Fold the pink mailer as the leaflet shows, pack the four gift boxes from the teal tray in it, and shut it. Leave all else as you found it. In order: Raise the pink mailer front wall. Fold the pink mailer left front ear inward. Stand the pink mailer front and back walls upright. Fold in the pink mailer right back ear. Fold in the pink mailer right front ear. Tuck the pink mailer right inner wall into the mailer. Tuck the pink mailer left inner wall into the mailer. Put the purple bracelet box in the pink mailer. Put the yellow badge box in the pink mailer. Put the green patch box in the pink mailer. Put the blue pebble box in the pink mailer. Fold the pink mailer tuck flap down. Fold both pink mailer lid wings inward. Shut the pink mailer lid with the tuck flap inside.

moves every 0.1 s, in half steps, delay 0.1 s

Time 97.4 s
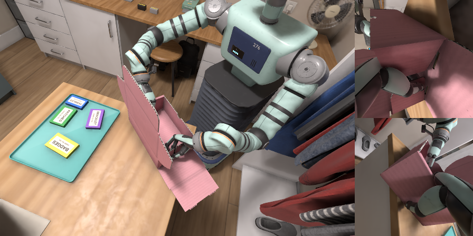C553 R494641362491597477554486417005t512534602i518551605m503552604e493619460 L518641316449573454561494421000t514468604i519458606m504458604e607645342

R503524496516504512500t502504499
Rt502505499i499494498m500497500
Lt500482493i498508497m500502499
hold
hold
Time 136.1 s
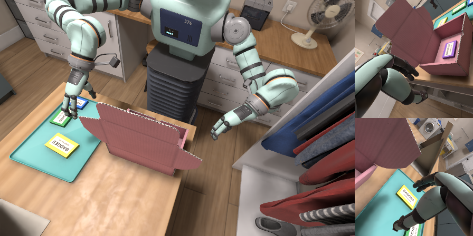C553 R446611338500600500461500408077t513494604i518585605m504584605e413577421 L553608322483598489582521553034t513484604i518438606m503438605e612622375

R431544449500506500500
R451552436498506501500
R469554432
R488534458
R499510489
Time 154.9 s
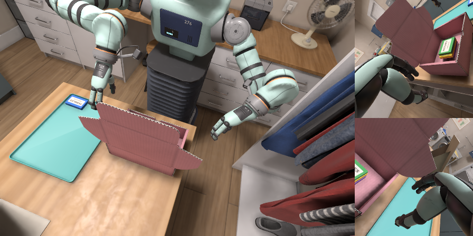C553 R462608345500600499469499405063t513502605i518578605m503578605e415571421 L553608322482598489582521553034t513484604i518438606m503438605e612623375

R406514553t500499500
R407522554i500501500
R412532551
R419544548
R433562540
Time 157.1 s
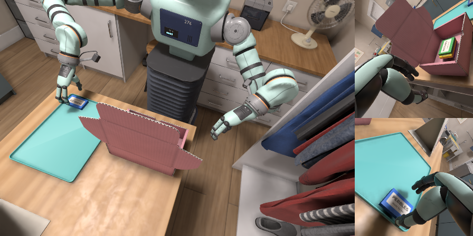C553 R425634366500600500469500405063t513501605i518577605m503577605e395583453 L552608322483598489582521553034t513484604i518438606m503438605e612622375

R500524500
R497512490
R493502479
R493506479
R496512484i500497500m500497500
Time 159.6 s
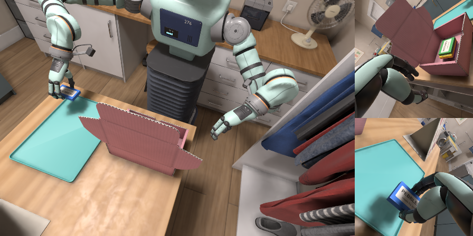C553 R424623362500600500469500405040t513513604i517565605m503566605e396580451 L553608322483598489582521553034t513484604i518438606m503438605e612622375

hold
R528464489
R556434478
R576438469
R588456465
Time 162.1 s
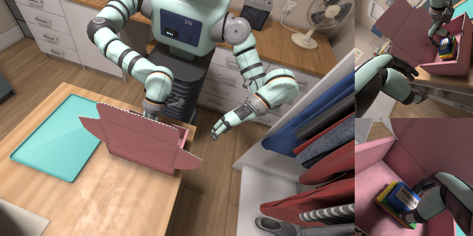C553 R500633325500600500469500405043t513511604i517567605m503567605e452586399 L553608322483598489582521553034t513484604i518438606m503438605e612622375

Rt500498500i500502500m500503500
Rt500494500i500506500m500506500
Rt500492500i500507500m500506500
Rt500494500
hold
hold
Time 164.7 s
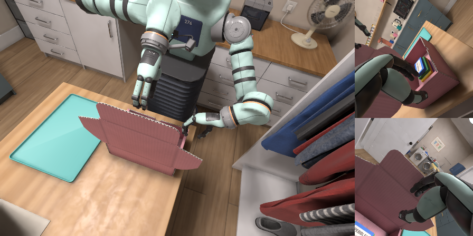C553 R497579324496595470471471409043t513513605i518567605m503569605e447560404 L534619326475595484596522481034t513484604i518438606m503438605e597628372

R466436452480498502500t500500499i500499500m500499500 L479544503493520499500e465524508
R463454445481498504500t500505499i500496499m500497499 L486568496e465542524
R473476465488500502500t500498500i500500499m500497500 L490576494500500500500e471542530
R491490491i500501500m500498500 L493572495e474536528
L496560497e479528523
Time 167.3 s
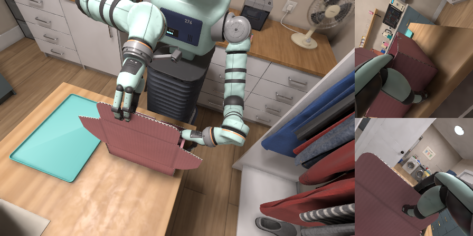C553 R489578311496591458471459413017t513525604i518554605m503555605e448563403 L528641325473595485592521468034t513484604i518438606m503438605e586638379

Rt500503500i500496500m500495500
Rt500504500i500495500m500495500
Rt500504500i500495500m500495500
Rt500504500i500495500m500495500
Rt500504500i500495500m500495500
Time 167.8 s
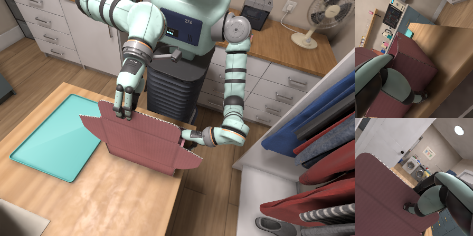C553 R489578311496591458471459413006t513530604i518548605m503548605e448563403 L528641325473595484592521468034t513484604i518438606m503438605e586638379

Rt500504500i500495500m500495500
R499500503492500502500t500503499i500497499m500499499
R503502510477500508500t501510496i499494497m500498498
R503504514467500511500t502516493i499489494m500497497
R504504516466500512500t502519493m501496498
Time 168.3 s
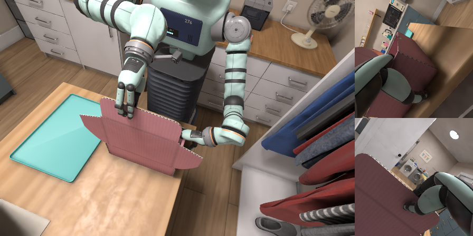C553 R490578312493587451473451417002t513529605i518544606m503543605e445564403 L528641325473595484592521468034t513484604i518438606m503438605e586638379

R504506516466500512500t502518493i500492495
R505506518465500511500t501516494i499493497
R505506518466500510500
R507508517467500511500e491524500
R507510517469500510500
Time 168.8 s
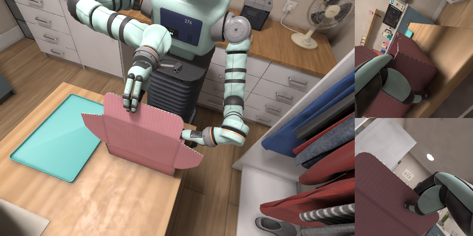C553 R491579316485566426479425437000t513532604i517545605m504544605e440571404 L528641325473595484592521468034t513484604i518438606m503438605e586638379

R506512519475500509500i500489495
R505514518479500507500
R507516517479500507500
R506522519475500509500i499491496m500495497
R507532521471500509500e501540497
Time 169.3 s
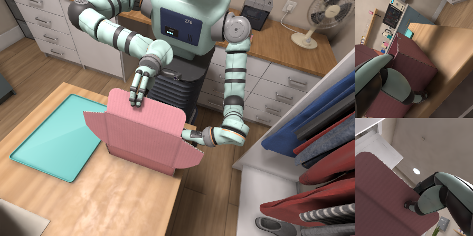C553 R493581321481546413485411456000t513532604i518544605m504544605e438578404 L528641325473595485592521468034t513484604i518438606m503438605e586638379

R507540521473500508500e505540497
R507546517482500508500t501511496m500492496
R505544509491500505500
R501540502
R501534502t501505498i500494498m500495498
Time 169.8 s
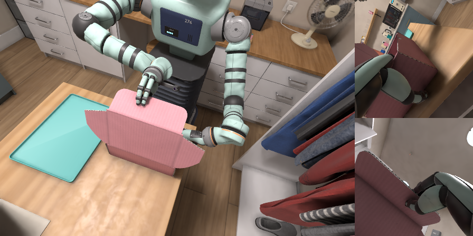C553 R495589327479526406492403476000t513535603i517546605m504546605e438588404 L528641325473595485592521468034t513484604i518438606m503438605e586638379

R502524503t500502499i500501500m500501500
R502520503t500502499i500502500m500501500
R501522497t500501499i500502500m500501500
R499526494m500498499e506508499
R498528492m500498499
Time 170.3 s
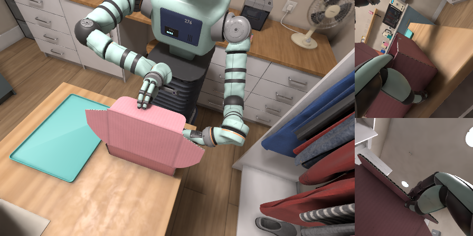C553 R495595329479525406492403476004t513533604i518550606m504551607e439592404 L528641325473595485592521468034t513484604i518438606m503438605e586638379

R500526491t500495500i500503499m500502498
R499526489t500490500i499505499m500502497
R498526488i499503499m500499497
R498524488502500499500t500491501i500505499m499500498
R496524489t500494501i500505499m499500498
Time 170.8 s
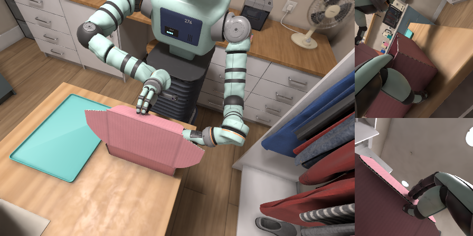C553 R495601327479525406492403476022t513524604i517557605m504560606e440595404 L528641325473595485592521468034t513484604i518438606m503438605e586638379

R496522489t500495500i500506499m499500498
R490516503t500496500i500504500m499499498e493502504
R479508532i500501501e473504513
R472502552i500500501m500498500e457510522
R469502556t500499500e456512524
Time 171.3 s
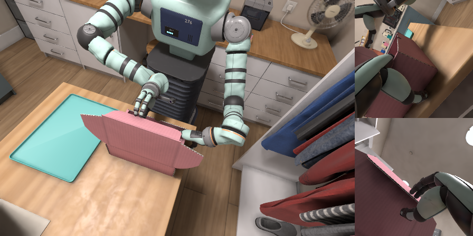C553 R493605329479525406492403476034t513517604i517563605m503564604e438597406 L528641325473595484592521468034t513484604i518438606m503438605e586638379

R470500558t500498500m500501501e457512526
R472500557i500501500m500501501e461512529
R479500544t500499500e472510523
R490500519
hold
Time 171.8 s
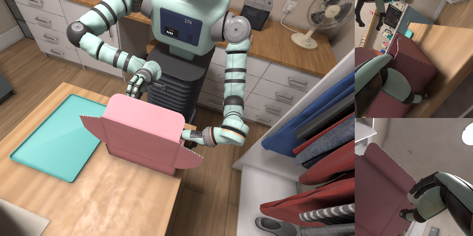C553 R485605345479526406492403476036t513515604i517564605m503563605e426600413 L528641325473595484592521468034t513484604i518438606m503438605e586638379

hold
hold
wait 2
R500502496
hold
hold
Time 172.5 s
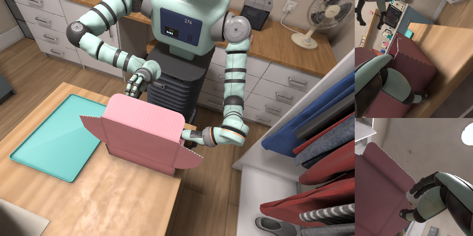C553 R485605345479525406492403476036t513515604i517564605m503563605e426600413 L528641325473595484592521468034t513484604i518438606m503438605e586638379

R482490501509496488500 L504486503
R463482503517492477500 L508454507
R456476507519490473500e450460533 L508430509
R456474511519490473500i500499500e452454536 L508422514
R455476509519490473500e453454540 L508422514
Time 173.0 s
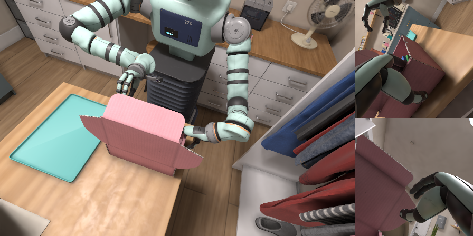C553 R478603345488538408480409465036t513515604i517564605m503563605e419595417 L529633325473595484593521468034t513484604i518438606m503438605e590635376

R455478505519490473500e455454543 L509428511501498502500
R454482500521490472500e459452546 L513448502508488507500
R455482498521490472500t500501500 L517468493516478512500
R454482496519490473500 L520476491519474514500
R455482493520490475500 L520476491519472514500e507508505
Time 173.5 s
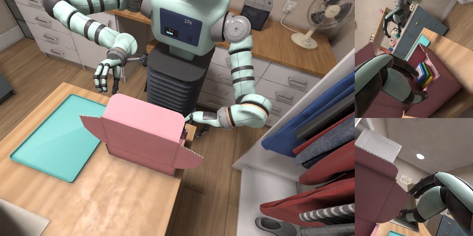C553 R467598345509556417462425445035t513515604i517563605m503563605e407582430 L532617326470594486594527478034t513484604i518438606m503438605e595628372

R455484489520490475500 L520476491518470513500e506510506
R456488483519490473500 L518478492518472513500e507508508
R460492477521490472500 L518476492518472513500e508506507
R464494472521490472500 L520476491519472514500
R470500466519490473500 L519478489519472514500
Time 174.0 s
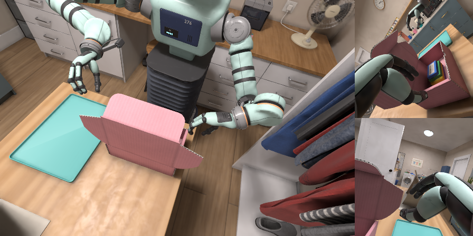C553 R455596341532565431452449429035t513516604i517563605m503563605e401572441 L537611324461592494591540510034t513484604i518438606m503438605e599629374

R478502460518490474500e510484485 L519476489517472514500
R486510450515492478500e517486470 L518478488517472514500
R492514445512494484500 L518478488519472514500
R498510464507496492500 L516478487519472514500
R501502490 L516476487518472513500
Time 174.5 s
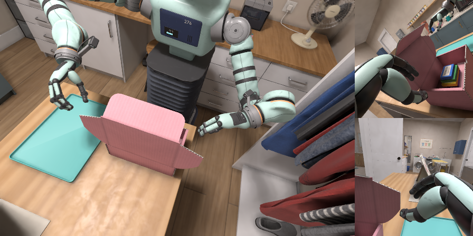C553 R450598328552566446450472418035t513516604i517563605m503563605e404568436 L542605320449586498578547542034t513484604i518438606m503438605e602630376

L516476487518472513500
L513478486517472514500e494502501
L511480482517472514500e490504499
L509482479518472513500e494500497
L505484476518472513500
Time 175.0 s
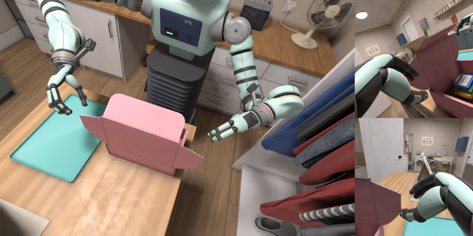C553 R450598327553566447450473418035t513516604i517563605m503563605e404568435 L546599315439579498557546568034t513484604i518438606m503438605e603630376

L502484476518470515500
L499488478517470514500
L495492475518472513500
L493496474518472513500
L488500475517472514500
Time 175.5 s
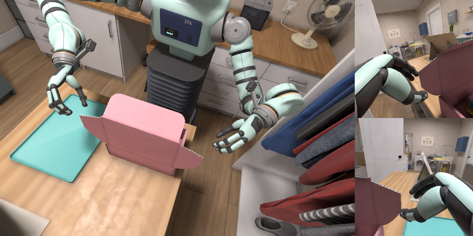C553 R451598327553566447450473418035t513516604i517563605m503563605e404568435 L546596307430571494529537588034t513484604i518438606m503438605e602630375

L478506469516476512500e461506492
L471510464511482508500e455502489
L480508477505490504500
L493500495
hold
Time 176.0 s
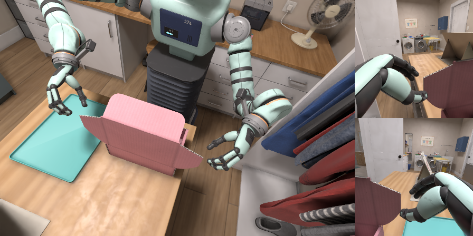C553 R450599327553566447450473418035t513516604i517563605m503563605e405568435 L541598299425565489509527596034t513484604i518438606m503438605e594630373

L502496503
hold
hold
hold
R500496504 L501498502
hold
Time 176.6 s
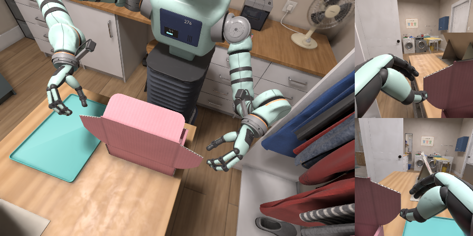C553 R450599327553566447450473417035t513516604i517563605m503563605e404568435 L541598298425565488509527596034t513484604i518438606m503438605e594630373

hold
hold
R518508488t500501500i500499500 L479508503t500499500i500502499
R535520473t500505500i500497500m501499500 L458520503502498499500t500495500i500505499m500501500
R540524469502498499500t500502500i500498500m500498500 L453524501t500498500i500503500m500502500
R537522472t500504500i500496500m500496500 L455520502i500499500m500500501
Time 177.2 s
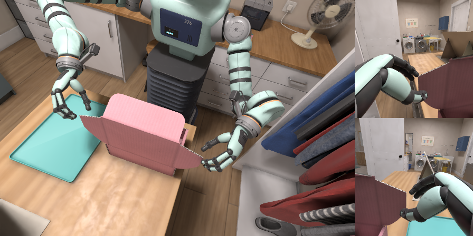C553 R454601324553566447450474417033t513517604i517562605m503563605e406571431 L536601299426566488508526596031t513483604i518440605m503438605e591632373

R524512486m500496500 L472510504t500494500i500503500m500502500
R508500498t500504500m500499500 Lt500499500i500502500
Rt501510498i500494499m500498500 Lt500498500
Rt500503500i500497500m500496500 Lt500493499i500505499m500504499
Rt499503500i500496500 Lt500497500i500504500m500505500
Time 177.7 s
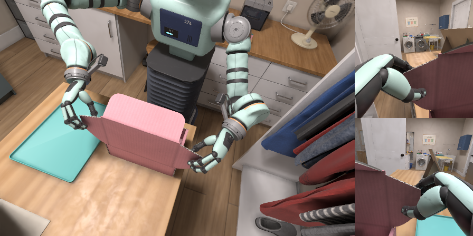C553 R459604320554566448451474417022t513523604i517557605m503559605e410574426 L530604299426566488508526596025t513479604i518443605m504440605e588633374

R501498502i500497500m500496500 Lt500497500i500504500
Rt500502500i500496500m500496500 Lt500498501i500503501m500504501
Rt500503500i500496500m500496500 Li500504500m500504500
Ri500496500m500495500 Lt500497500i500505500m500505500
Rt500503500i500496500m500495500 Lt500495500i500505500m500505500
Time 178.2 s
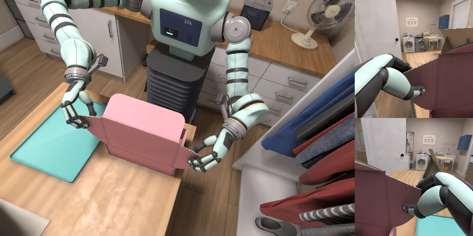C553 R459604320554566448451474417012t513527604i517551605m503553605e410574426 L530604298426566488508526596013t513474605i518449605m504447605e588633374

Rt500503500i500495500m500495500 Li500505500m500505500
Rt500503500i500501500m500495500 Lt500496500i500506500m500505500
Rt500503500m500495500 Lt500495500i500506500m500505500
Rt500503500m500497500 Lt500495500i500504500m500505500
Rt500503500m500501500 Lt500497499i499504498m500501499
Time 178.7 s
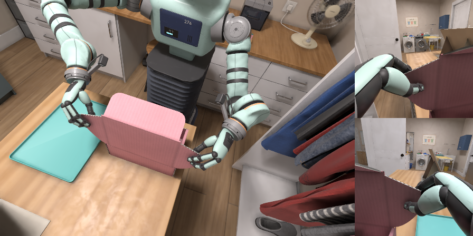C553 R459604320554566448451474417003t513531604i517549605m503546606e410574426 L530604298426566488508526596001t513469605i518455606m504454606e588633374

Rt500503499i500497499m500498499 Lt501490496i499507497m500501498
Rt501508497i500493498m500495498 Lt501484493i499510495m500503497
Rt501513494i500490496m501492496 Lt501484493i499511495m500505497
Ri500492497 Li499512495
R500496504498502501500t501513495 L502496503498496501500
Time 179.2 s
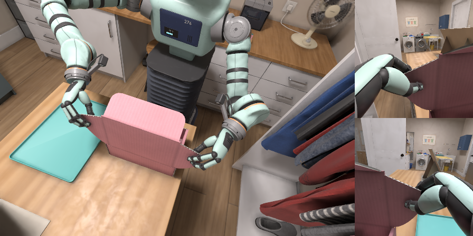C553 R459604320554566448451474417000t513534604i517546604m503545606e410574426 L530604298426566488508526596000t513467604i518456605m503456604e588633374

R502498508494512501500m500493497 L501498506494486501500m501505498
R505500509489524504500 L500498509489476504500
R505498509484530504500e508538486 L501498511485472506500
R506498510484530504500 L500498512485472506500
R506498510490526503500 L501496513490474503500e464526525
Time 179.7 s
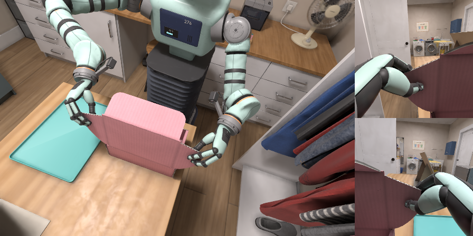C553 R460604321544563435440467427000t513534604i518545604m503546606e410580425 L530604299427562472492533594000t514468604i521457605m504456605e585639379

R508496509497522499500 L501496513497476502500
R508498509501522497500 L500496512500478500500
R509498511501522497500t502512495m501491495e519524480 L500496512502478499500
R510498510504522495500e521534479 L499498514505478502500
R511498512508522493500e528538475 L496498518510478501500t502483494m500504498
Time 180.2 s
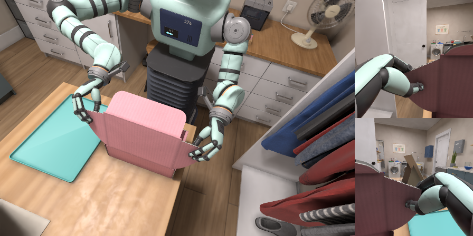C553 R461604323528560425425465444000t512534603i518545604m504546606e413585421 L530604301435561455471535589000t513468604i520458605m504456605e576643384

R513498511509522491500e530540476 L495496516513476502500e467496502
R515496510510522490500m499489494e535542476 L494496517513476502500e479490496
R517498509511520487500e536542478 L493496516514482504500e482488492
R517498509511516482500e537542480 L492498514517484506500e480486488
R517498509510514481500t504511496e538542481 L490498515520486507500e477484488
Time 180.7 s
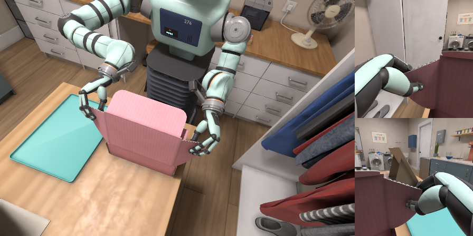C553 R463604325518565426412477458000t512535603i518545604m503547606e421596416 L530604305443564449452523584000t513467604i521457605m504455605e568642384

R516498507511514482500e542540481 L488498516520486507500t503485494i496512495m500506497e475484489
R517498506508516482500e547540481 L488496516518486511500e478484489
R517496506505516481500e548540483 L490496515516486512500e480488493
R516496505504516482500e551540485 L489498513515486510500e480488493
R516498505505516484500m501493497e554538486 L489498513515486510500e480488493
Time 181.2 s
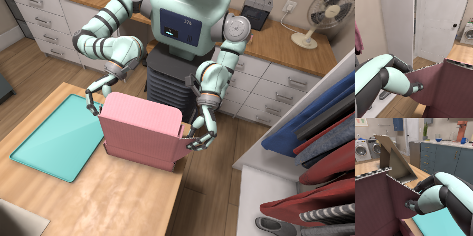C553 R466604327519568429404496471000t513534604i518545604m503544605e432607412 L528604309443567452439504579000t513467604i521458605m504454606e561639382

R516498505503516485500e557534487 L488498511513484511500e481488495
R515498503500516484500e559532490 L487498510511484512500t504485494m500508496e483490498
R517498502500516484500e560526492 L487498510510484513500e477492504
R517498502500516484500e562524493 L487498510510484513500
R521498500497522483500e581526494 L484498512509480516500
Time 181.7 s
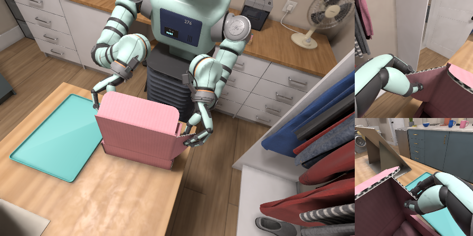C553 R470605328518567428402512486000t514533604i518545604m503544605e447617409 L526604311444566451427489568000t512467604i520459605m503454605e555636381

R525498500496526481500e594524496 L479498512507474517500
R523500501496522484500e581514498 L480498509505476513500t505484494i496511495
R518498499496520489500e562506500 L483498507503480510500e483492503
R517498497495518491500e553498500 L485498506502482508500e494492497
R516500500493516492500t501514495e546500504 L488500507499484507500e501496497
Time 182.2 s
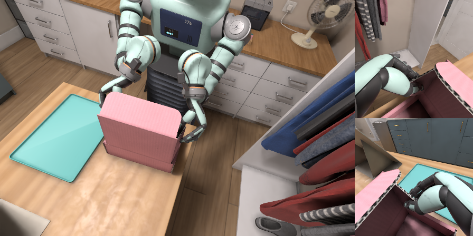C553 R473605327511563423403525507000t514533604i518545604m502546606e469622408 L523604313447562442417475550000t513468605i519458605m503455605e546634385

R515506510486508496500e522520515 L494506515487492510500e528522505
R514514522479500500500e499542526 L500514525475500512500e560546512
R514518524476498502500e485550531 L502518529470502512500e578552516
R514520524474498503500e481548536 L502522529467502511500
R513524523475496505500e480548539 L503526526467504511500
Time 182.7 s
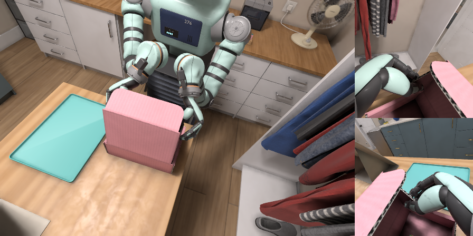C553 R475607331504552415404526512000t513533604i518546604m502547606e474629414 L523607316448547429415476546000t513468605i518458606m503455605e556642387

R512526521477494504500t501513495m502489494e482546538 L502528524470504512500
R511528519476496502500e484544541 L500530521470504512500t505483493i498511495m501506498e577530528
R512528516476496502500e487540542 L499532519467504511500e571528536
R511528515477494504500e488538544 L500534516467504511500e563524538
R510530513477494504500e493538545 L499536514470504512500t504483493i500510496e553522541
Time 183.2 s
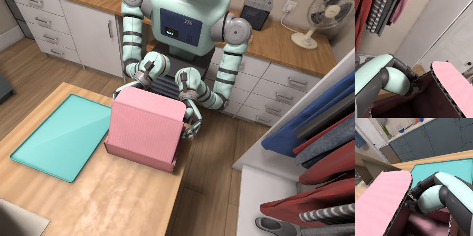C553 R477614336502532405403523506000t513534604i518546604m505547606e470642425 L524613322445517418417484553000t514468604i517457605m504455605e578651395

R510532510477494504500e499536547 L500538512470504512500e530528561
R509530509478494505500e503532546 L499536510471504509500e503532579
R507518505486494503500e502518529 L497524506482504505500e495520556
Re500506509 L497510502494504501500t503483493i498512495e499506519
hold
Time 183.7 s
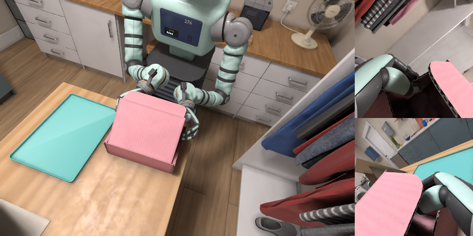C553 R478621339502513401402519500000t513534604i518546604m505547606e470650436 L525620325444491418418491557000t514468604i518457606m505454606e583658410

L496504500
Rt502509497i499494498m499491496 Li501510496m499506497
Rt501503499i500498500m499497499
Rt500499500i500501500m500501500
Rt500499500i500501500m501501500
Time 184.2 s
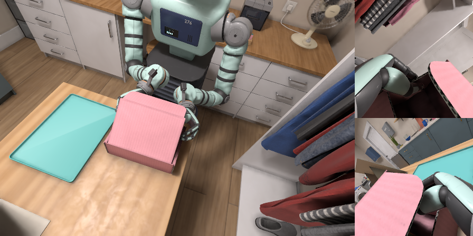C553 R478621339503513401402519500002t512533604i518547605m504548607e470651437 L525620325444490418418492557000t514468604i516456606m503454605e583658411

R503498498t500499500i500501500m501502500
Rt500498500i500502500m501502500 Lt502484494i501511496m501507497
Rt500495500i500504500m500505499
Rt500494500i500506500m499505498
Ri499506500m498503499
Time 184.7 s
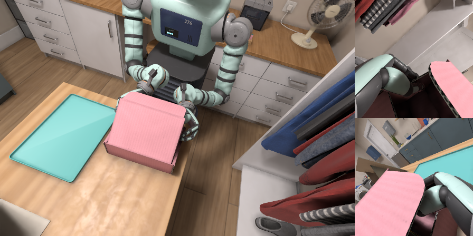C553 R479621339504513401402520499011t512529604i518552605m505553606e470651437 L525621325443491418418492557000t515468604i518457606m504454605e583658411

Ri499504500m499500499
Ri499503500m499499500
Ri500499501m499498500
R498496505i500497501
R498490524i500496500e493506508
R499486547m500498499e488512520
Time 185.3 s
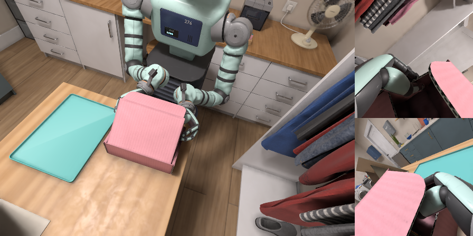C553 R479621339504513401402519498017t512526604i517556606m503555606e470651437 L525621325443491418419491557000t515468604i518457606m505454605e583658411

R498484570m500497499e486518533 Lt500483493
R493484582e491522546
R465486572e487522551
R441484554501500502500t500497500i500502500m500502500e471516542
R457468529507494508500m500503500e473502506
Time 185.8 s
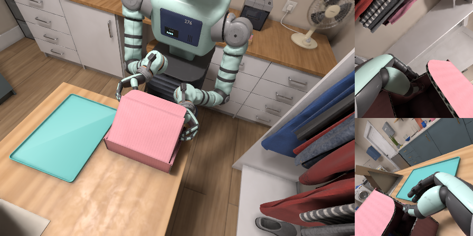C553 R475618356505513401402520498015t512526604i517554605m503552605e467656447 L525621325443491419419491558000t514468605i518457606m504455605e583658411

R486450508513488516500t500497500i500503500m500504500e487488473
R501448497517484522500t501497500m500504500
R505454497519480526500t501497500i500503500
R507458496521480525500t500497500m500503500
R509460495520480523500t500497500i500503500m500503500
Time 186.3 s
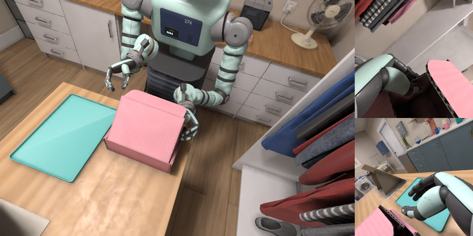C553 R470607359514527405401505487023t513521604i517557605m503557605e462653442 L525621325443491419419491558000t514468605i518457606m504455605e583658411

R512460493520480523500t500497500i500503500m501503500e500474454
R514462492521480525500t500497500i500503500m501503500e491468450
R517464490521480525500t500497500i500503500m500503500e482462448
R521466488520478523500t500497500i500503500m500503500e488460450
R523468487520478523500t500496500i500503500m500503500
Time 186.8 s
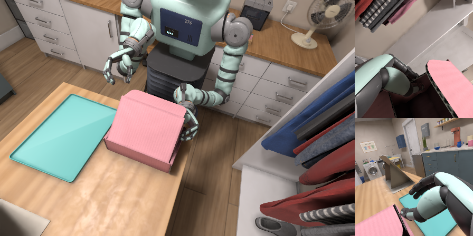C553 R474598357522550416407486467032t513517604i517562605m504562605e462645429 L525621325443491419419491558000t514468605i518457606m504455605e583658411

R524472486521480525500
R527474483521480525500t500496500i500503500m500503500e503458460
R529478482520480523500e492456461
R529482482520480523500t500496500i500504500m500504500e491458464
R531486482520478523500t500498500e496460468
